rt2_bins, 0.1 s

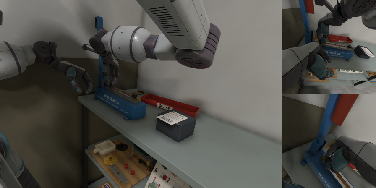R 465 314 117, 0 0 -100, 92 39 0, 15, tips 21 40 152, 33 75 154, 8 74 153. L 293 273 107, 6 -71 -70, -98 -19 11, 30, tips 21 -33 153, 30 -83 155, 6 -83 155. Base. Camera -27 -439 334, 68 68 -29, 72 -68 10

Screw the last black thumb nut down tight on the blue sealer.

0 128 128 128 128 128 121 255 128 128 128 128 128 128 128 128 128 128 128 128 128 128 128 189 128 128 128 128 128 128 128 128 128 128 128 128
